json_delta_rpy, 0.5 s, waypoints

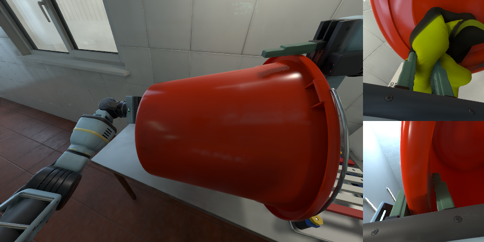R 432 -168 547, 16 98 -15, -3 -15 -99, 28. L 583 102 329, -16 -99 5, -50 4 -86, 22. Base. Head 0 40. Camera 179 0 615, 77 0 -64, 0 -100 0

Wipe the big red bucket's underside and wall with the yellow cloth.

{"right": {"position": {"x": -1.1, "y": 1.4, "z": 3.1}, "rotation": {"roll": 2.5, "pitch": -0.4, "yaw": 0.4}, "grip": 0.00}, "left": {"position": {"x": -13.7, "y": 0.1, "z": -38.2}, "rotation": {"roll": -0.1, "pitch": 0.0, "yaw": 0.1}, "grip": 0.12}, "base": {"forward": 0.0, "left": -0.2, "turn_left": 0.0}}
